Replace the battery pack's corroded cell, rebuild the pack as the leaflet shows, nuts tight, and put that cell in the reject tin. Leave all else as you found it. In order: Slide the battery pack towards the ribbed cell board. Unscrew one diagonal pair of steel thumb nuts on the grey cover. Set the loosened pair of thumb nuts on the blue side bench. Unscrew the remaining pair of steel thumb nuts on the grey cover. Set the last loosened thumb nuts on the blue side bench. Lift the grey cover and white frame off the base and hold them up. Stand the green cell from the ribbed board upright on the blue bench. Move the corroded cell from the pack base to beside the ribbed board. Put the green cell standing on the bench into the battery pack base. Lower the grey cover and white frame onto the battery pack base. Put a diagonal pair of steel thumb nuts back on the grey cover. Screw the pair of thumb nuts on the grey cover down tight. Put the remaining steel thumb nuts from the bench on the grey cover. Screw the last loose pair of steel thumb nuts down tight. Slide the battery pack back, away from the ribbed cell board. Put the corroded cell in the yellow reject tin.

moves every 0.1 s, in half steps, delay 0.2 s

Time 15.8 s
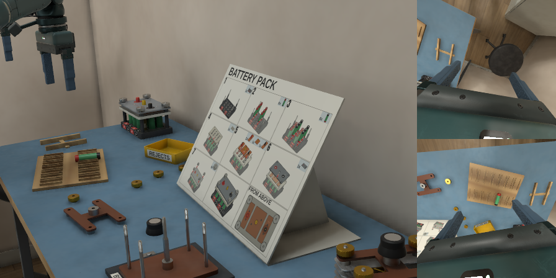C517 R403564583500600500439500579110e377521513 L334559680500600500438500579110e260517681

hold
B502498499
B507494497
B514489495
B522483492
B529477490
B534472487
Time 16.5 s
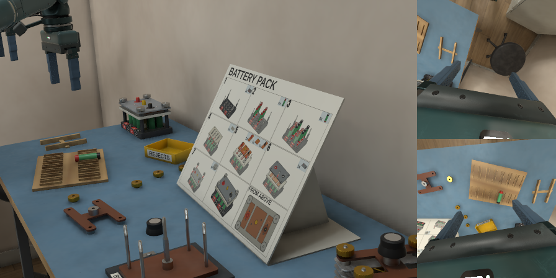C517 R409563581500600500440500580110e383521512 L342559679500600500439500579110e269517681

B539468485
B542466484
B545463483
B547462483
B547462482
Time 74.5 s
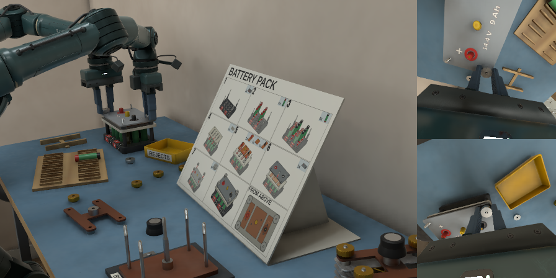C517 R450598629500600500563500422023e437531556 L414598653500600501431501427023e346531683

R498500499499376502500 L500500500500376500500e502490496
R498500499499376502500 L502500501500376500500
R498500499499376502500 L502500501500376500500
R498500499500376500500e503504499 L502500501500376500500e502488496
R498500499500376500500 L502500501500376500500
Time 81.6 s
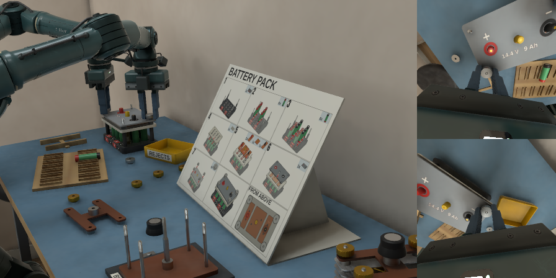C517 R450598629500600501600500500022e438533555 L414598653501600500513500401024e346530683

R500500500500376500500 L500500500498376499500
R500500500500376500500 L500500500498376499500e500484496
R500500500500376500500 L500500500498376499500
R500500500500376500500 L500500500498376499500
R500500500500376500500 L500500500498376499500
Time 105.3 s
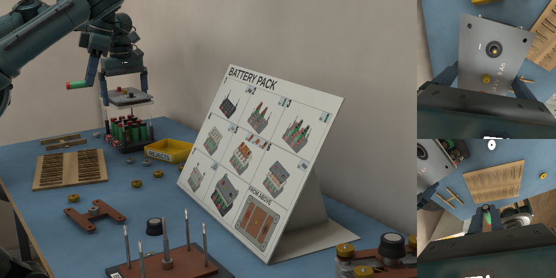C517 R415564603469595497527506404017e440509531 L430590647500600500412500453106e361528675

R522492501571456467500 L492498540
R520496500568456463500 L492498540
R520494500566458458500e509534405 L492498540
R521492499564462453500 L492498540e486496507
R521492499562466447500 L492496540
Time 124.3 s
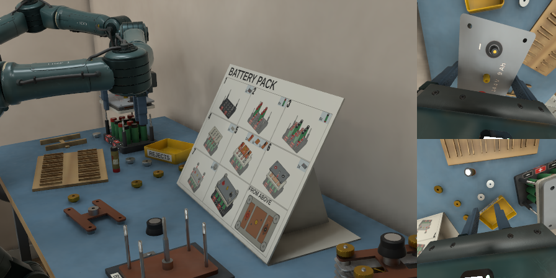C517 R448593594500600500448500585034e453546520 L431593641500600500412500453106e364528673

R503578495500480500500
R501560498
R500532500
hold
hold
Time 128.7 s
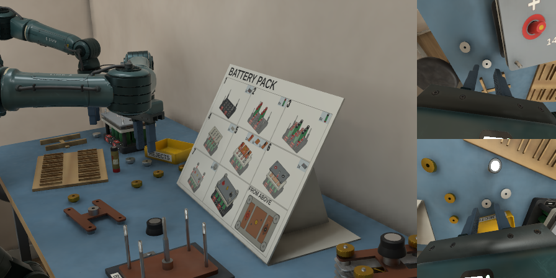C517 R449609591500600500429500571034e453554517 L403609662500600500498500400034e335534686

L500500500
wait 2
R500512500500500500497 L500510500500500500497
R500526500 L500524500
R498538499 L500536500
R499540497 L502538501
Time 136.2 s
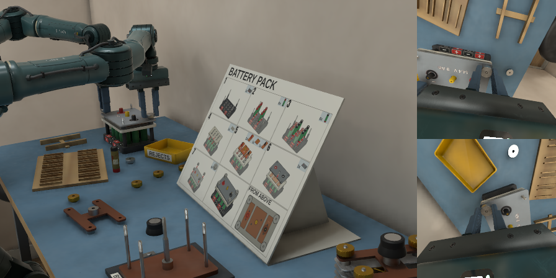C517 R450597629500600500403500474023e440547555 L414597653501600500466500594022e346534684

hold
hold
R498498499500492500500 L500498500500492500500
R500500500500450500500 L502500501500450500500
R500500500500406500500 L502500501500404500500
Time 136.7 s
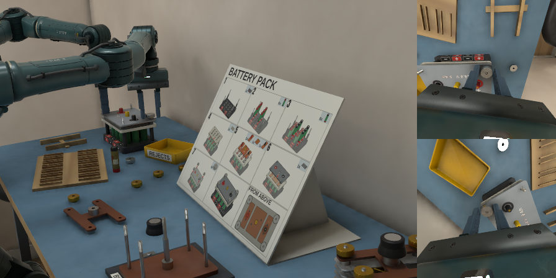C517 R450597629500600500401500484030e440548555 L414597653501600500474500597031e346535684

R500500500500382500500 L500500500500380500500e501490498
R500500500500378500500 L500500500500378500500
R501500498500376500500 L500500500500376500500
R500500500499374502500 L500500500498374499500e499488497
R500500500499376502500 L500500500498378499500
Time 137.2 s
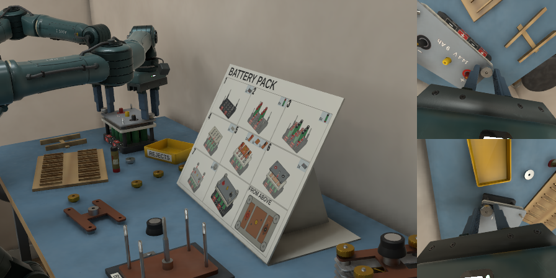C517 R450597629500600500459500409030e440547554 L414597653501600500405501531031e346533684

R500500500500376500500 L500500500500376500500
R500500500502374501500 L500500500500374500500
R500500500502376501500 L500500500500376500500e502488496
R500500500500374500500 L500500500500376500500
R500500500500376500500 L500500500500376500500
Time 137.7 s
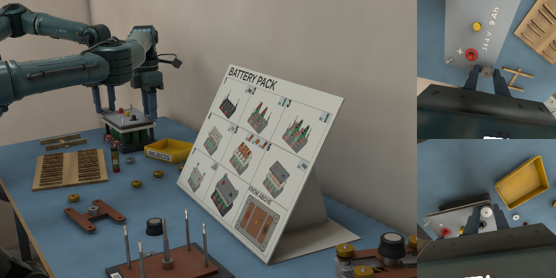C517 R450597629500600500564500423030e440547554 L414597653501600501430501429031e346531683

R500500500500376500500 L500500500500376500500
R500500500500376500500 L500500500500374500500e502488496
R500500500500376500500 L500500500500376500500
R500500500499374502500 L500500500500374500500
R500500500501376503500 L500500500500376500500e499488497
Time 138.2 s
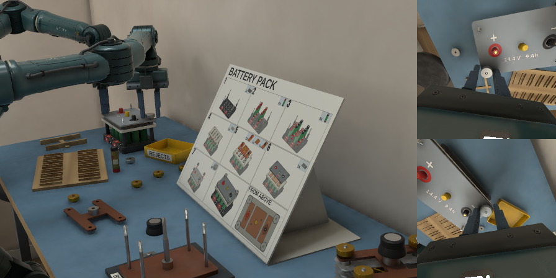C517 R450597629500600500599500513030e440546555 L414597653500600501523501403031e347529682

R500500500502378501500 L500500500500378500500
R500500500502376501500 L500500500500376500500
R500500500500376500500 L500500500500376500500e500484496
R500500500500376500500 L500500500500376500500
R500500500500376500500 L500500500500376500500
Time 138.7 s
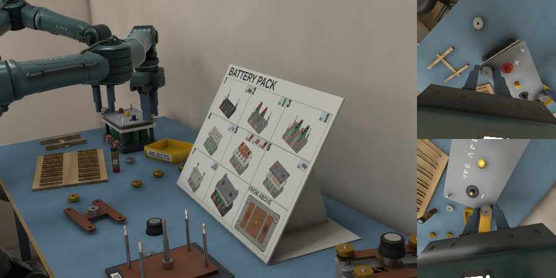C517 R450597629500600500521500598030e440546555 L414597653500600500599500489031e347525681

R500500500500376500500 L500500500500376500500
R500500500500384500500 L500500500500384500500e501484494
R500500500500424500500 L500500500500424500500
R500500500500470500500 L500500500500470500500
hold
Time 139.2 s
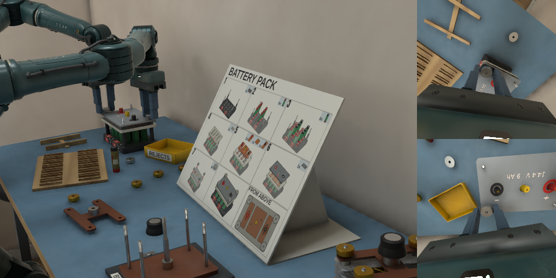C517 R450597628500600500430500572030e440546555 L414597653500600500565500576031e347522680

hold
R500500500500500500469 L500500500500500500469
hold
hold
hold
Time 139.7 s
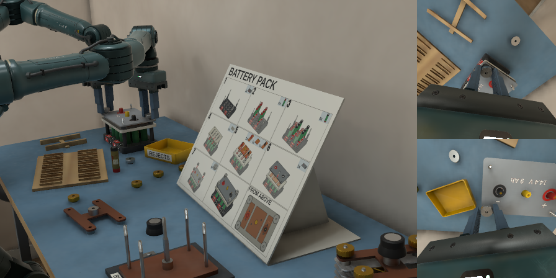C517 R450597629500600500429500570024e440546555 L414597653500600500563500578024e347522680

R502500501500508500500 L500500500500508500500
R502500501500550500500 L500500500500550500500
R500500500500596500500 L500500500500596500500
R500500500500618500500 L500500500500618500500
R500500500500624500500 L500500500498624499500e497512505
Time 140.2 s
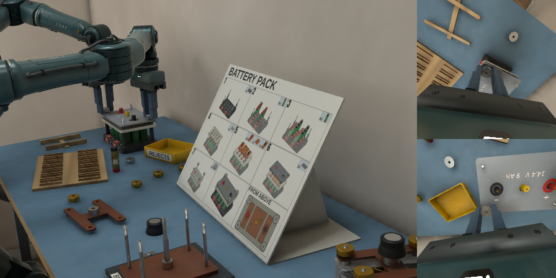C517 R450597629500600500456500590022e440546555 L414597653500600500585500552023e347523680

R500500500501626498500 L500500500498626499500
R500500500501626498500 L500500500500626500500
R500500500500624500500 L500500500501624498500
R500500500500624500500 L500500500498624499500e496506503
R502500501498624499500 L500500500498624499500
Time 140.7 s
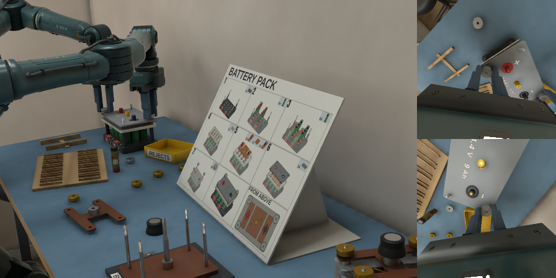C517 R450597628500600500562500579022e440546554 L414597653500600500584500447023e347527682

R502500501498626499500 L500500500498626499500
R502500501501624498500 L500500500498624499500
R500500500501624498500e502510501 L500500500498624499500
R502500501500626500500 L500500500498626499500
R502500501498624499500 L500500500498624499500e499506502
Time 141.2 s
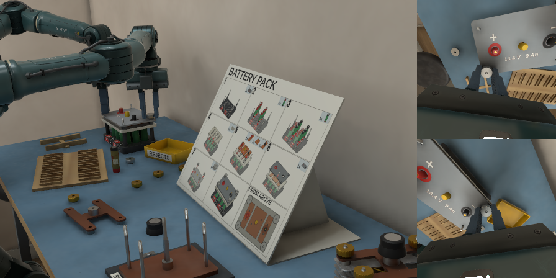C517 R450597628500600500598500479022e440547554 L414597653500600500488500401023e347530683

R502502501499626497500 L500500500498624499500
R500502500499626497500 L500500500500624500500
R502502501499624497500 L500500500500624500500
R502502501498624499500 L500500500500626500500e500502500
R503502499498624499500 L500500500500626500500
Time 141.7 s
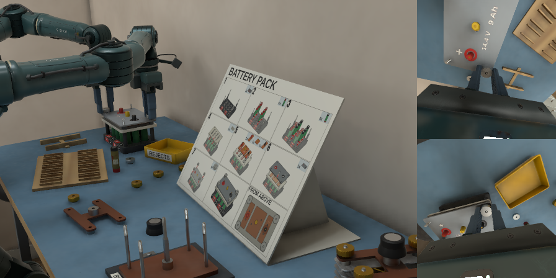C517 R450597629500600500523500403022e440548555 L414598653500600500406500467023e346533683

R501502498499624497500 L500500500500624500500
R501502498499624497500 L500500500500624500500
R501502498498622499500 L500500500500620500500
R501502498498608499500 L500500500500608500500e500500500
R501502498498590499500 L500500500500590500500
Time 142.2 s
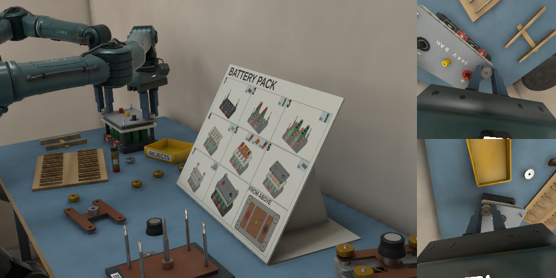C517 R450597629500600500423500436022e440548555 L414598653500600500429500570023e346535684

R501502498500566500500 L500500500500566500500
R501502498500546500510 L500500500500546500510
R501502498498524499509 L500500500500524500508
hold
R498498499500500500500
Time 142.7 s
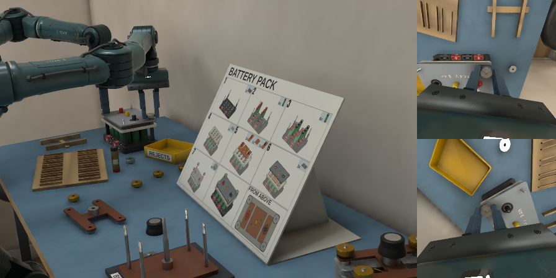C517 R450598629500600500401500485031e440548555 L414598653500600500476500597031e346535684

R498498499500492500500 L500500500500492500500
R500500500499450502500 L500500500500450500500
R499500502499406502500 L500500500500406500500
R500500500502382501500 L500500500500382500500e501490498
R500500500502376501500 L500500500500376500500
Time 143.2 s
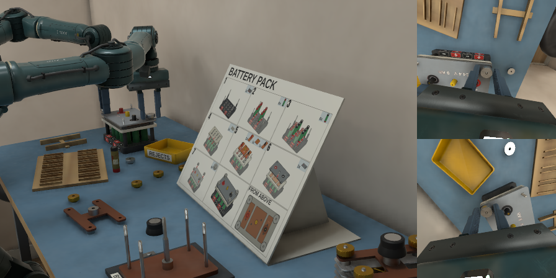C517 R450598628500600499407500463031e440548555 L414598653500600500454500589031e346535684

R501500498500376500500 L500500500500376500500
R499500502500376500500 L500502500500376500500e501492498
R500500500500376500500 L500500500500376500500
R500500500500376500500 L500498500500376500500
R500500500500374500500 L500500500500376500500e499488497
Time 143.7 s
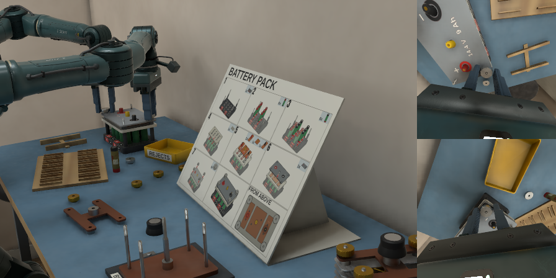C517 R450598629500600500502500400031e440547555 L414598653500600500401500488031e346532683

R500500500499376502500 L500500500500376500500
R500500500499376502500 L500500500500376500500
R500500500500378500500 L500500500500376500500
R500500500502376501500 L500500500500376500500e502488496
R500500500502376501500 L500500500500378500500
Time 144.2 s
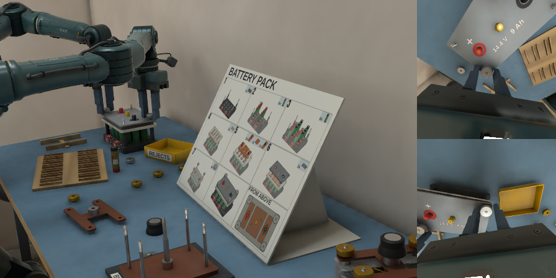C517 R450598629501600499591499459031e440547555 L414598653500600500468500405031e346530683

R500500500499376502500 L500500500500376500500
R500500500500378500500 L500500500500376500500
R500500500500374500500 L500500500500374500500e503484495
R500500500500376500500 L500500500499378502500
R500500500499378502500 L500500500499378502500
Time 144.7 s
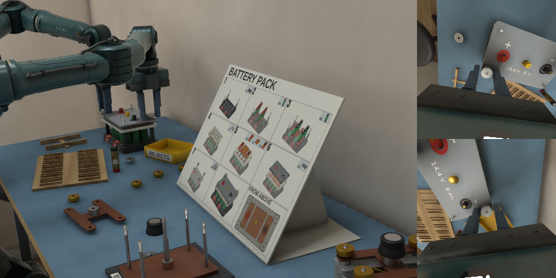C517 R450598629500600500584499555031e440547554 L414598653500600500563500422031e346528682

R500500500499376502500 L500500500502376501500
R500500500500376500500 L500500500502374501500e501482494
R500500500500376500500 L500500500500376500500
R500500500500376500500 L500500500500376500500
R500500500500386500500 L500500500500386500500
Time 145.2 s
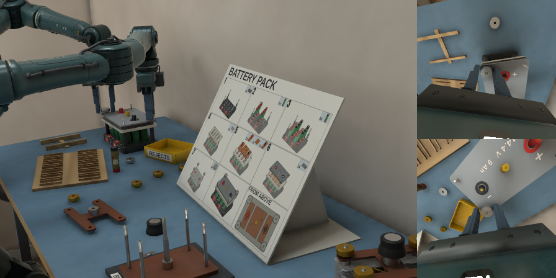C517 R450598628500600500476500597031e440546555 L414598653500600500594500534031e347524681

R500500500500424500500 L500500500500426500500
L500500500500472500500
hold
hold
L500500500500500500500
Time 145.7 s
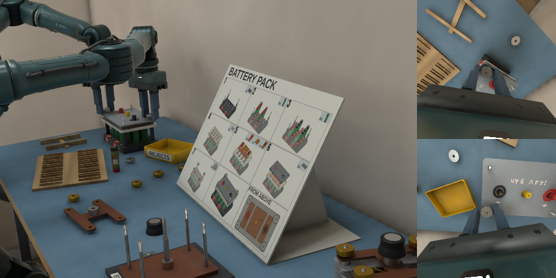C517 R450598629500600500429500570031e440546555 L414598653500600500563500578031e347522680

R502498501500500500469 L500500500500500500469
hold
hold
L500500500
R502500501500508500500 L500500500500508500500
R502500501500550500500 L500500500500550500500
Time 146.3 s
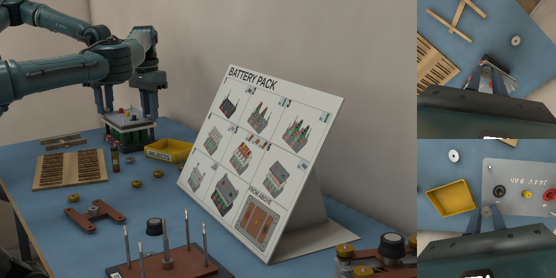C517 R450598629500600500429500570023e440546555 L414598652500600500563500578024e347522680

R502500501500596500500 L500500500500594500500e501508503
R502500501500618500500 L500500500500618500500
R502500501501624498500 L500500500500624500500
R502500501501628498500 L500500500500626500500e501510503
R502500501501628498500 L500500500500626500500
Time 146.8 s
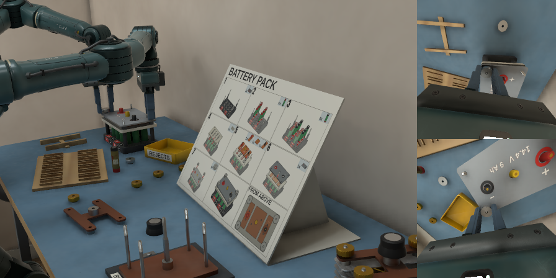C517 R450598629500600500498500600023e440546555 L414598653500600500599500511024e347525681

R502500501501626498500 L500500500500624500500
R502500501501626498500 L500500500500624500500
R502500501501626498500 L500500500500624500500e498510504
R502500501501624498500 L500500500501624498500
R502500501501626498500 L500500500501626498500
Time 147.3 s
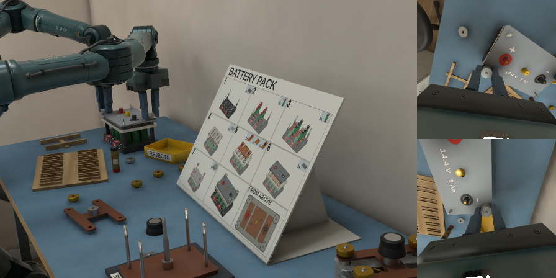C517 R450598629500600500590500544023e440546555 L414598653500600500553500415024e347528682

R502500501499624497500 L500500500500624500500e499508502
R502500501499624497500 L500500500500624500500
R502500501499624497500 L500500500500624500500
R500500500499626497500e500508500 L500500500500626500500e498510504
R500500500499626497500 L500500500500626500500
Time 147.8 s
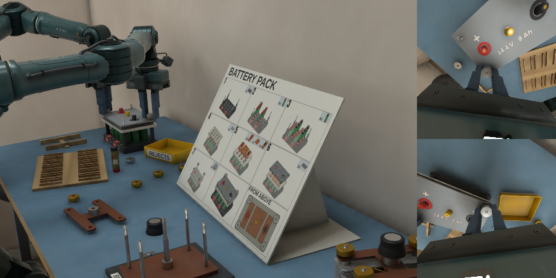C517 R450598629500600500579500439023e440546555 L414598652500600500447501415024e346531683

R500500500501624498500 L500500500500624500500e499504502
R500500500500624500500 L500500500500624500500
R500500500500622500500 L500500500500622500500
R500500500500624500500 L500500500500624500500
R500500500500624500500 L500500500501626498500e500504500
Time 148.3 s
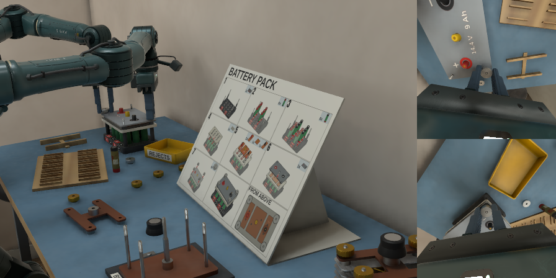C517 R450598629500600500479500402023e440548555 L414598652500600500401500511024e346533683

R500500500500624500500 L500500500500624500500
R500500500500608500500 L500500500500606500500
R500500500500590500500 L500500500500590500500
R500500500500566500500 L500500500500568500500
R500500500498546499510 L500500500500546500510
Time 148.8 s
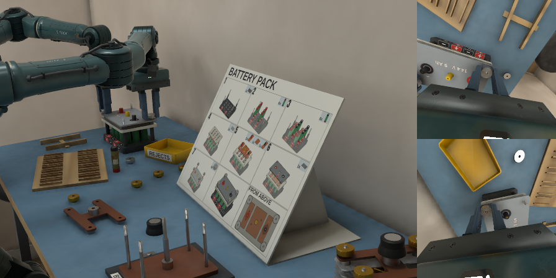C517 R450598629500600500406500465023e440548555 L414598652500600500456500590024e346535684

R500500500498524499508 L500500500500524500507
R500500500500508500500
hold
R500500500500492500500 L501500498500492500500e501490498
R499500502500450500500 L500500500500450500500
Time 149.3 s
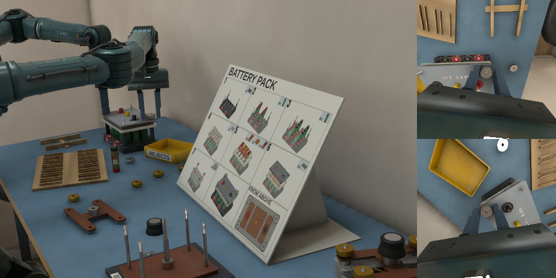C517 R450598629500600500401500486031e440548555 L414598653500600500476500597031e346536684

R500500500500404500500 L500500500500404500500
R500500500500382500500 L500500500500382500500
R500500500500378500500 L500500500500378500500e498492499
R500500500500378500500 L500500500500378500500
R500500500500376500500 L500500500498374499500
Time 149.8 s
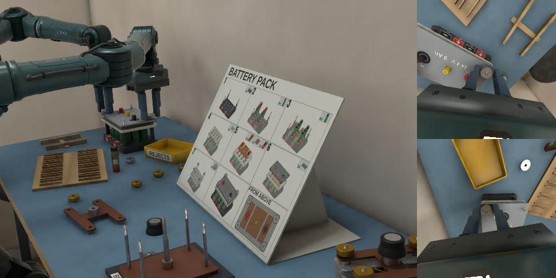C517 R450598629500600499440500420031e440548555 L414598652500600500415500552031e346534684

R502500501499376502500 L500500500498376499500e498492499
R502500501499376502500 L500500500500376500500
R500500500500376500500 L500498500500378500500
R500500500502376501500 L500500500500376500500e502488496
R500500500500376500500 L500500500500376500500
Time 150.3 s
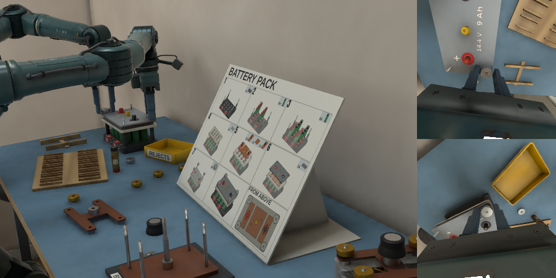C517 R450598629501600499546499411031e440547555 L414598652501600500416501446031e346532683

R500500500500376500500 L500500500500376500500
R500500500500376500500 L500500500500376500500
R500500500499376502500 L500500500500376500500e502486496
R500500500499378502500 L500500500500378500500
R500500500500376500500 L500500500500376500500
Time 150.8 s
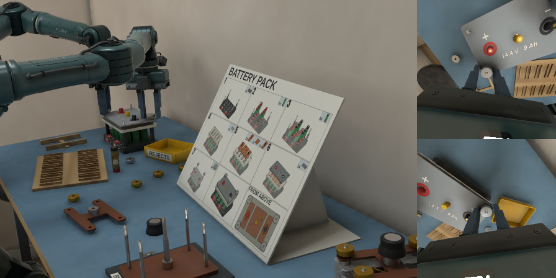C517 R450598629501600500600499502031e440547555 L414598652501600501512501401031e347529682

R500502500500376500500 L500500500500376500500e503486495
R500500500500378500500 L500500500500378500500
R500500500499376502500 L500500500500376500500
R500500500499376502500 L500500500498376499500
R500500500500376500500 L500500500498374499500e500486496
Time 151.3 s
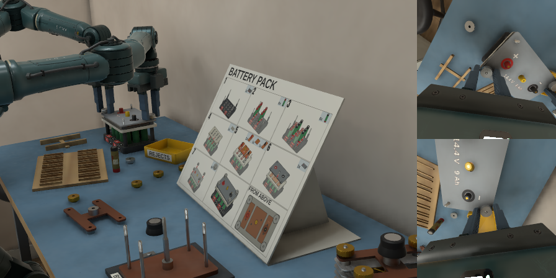C517 R450598629500600500543500590031e440546555 L414598652500600501594500466031e347526681

R500500500500374500500 L500500500500374500500
R500500500500376500500 L500500500499378502500
R500500500499384502500 L500500500499384502500
R500500500500426500500 L500500500500426500500
L500500500500470500500
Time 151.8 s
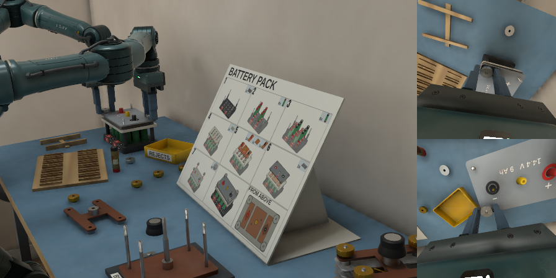C517 R450598629500600500439500579031e440546555 L414598652500600500572500569031e347523680

R500500500500496500500
hold
hold
R500500500500500500469 L500500500500502500469
hold
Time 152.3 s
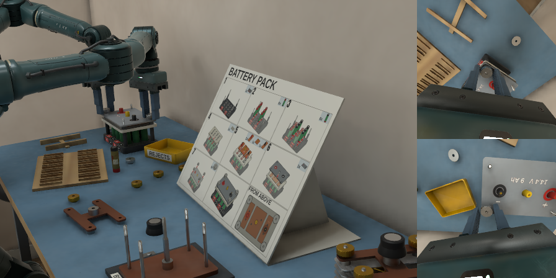C517 R450598629500600500429500570031e440546555 L414598652500600500563500578031e347523680

hold
R500500500
R500500500500508500500 L500500500500508500500
R500500500500550500500 L500500500500548500500e500500500
R500500500500596500500 L500500500500594500500
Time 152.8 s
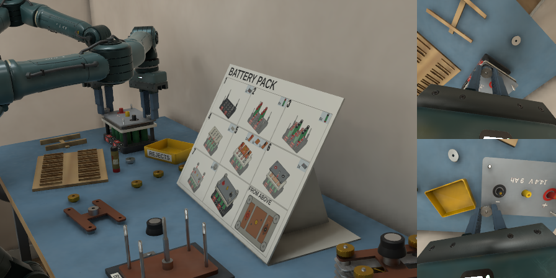C517 R450598629500600500430500572023e440546555 L414598652500600500565500576023e347523680

R500500500500618500500 L500500500501618498500
R500500500500624500500 L500500500501624498500
R500500500498624499500 L500500500501624498500e498510504
R500500500498624499500 L500500500500624500500
R500500500498622499500 L500500500498624499500
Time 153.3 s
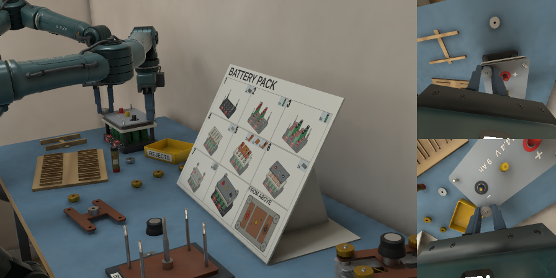C517 R450598629500600500523500597023e440546554 L414598652500600500599500488023e347526681

R499500502500624500500 L500500500498624499500
R499500502500624500500 L500500500499624497500e499506502
R499500502500624500500 L500500500499624497500
R499500502500624500500 L500500500499624497500
R501500503500624500500 L500500500498622499500
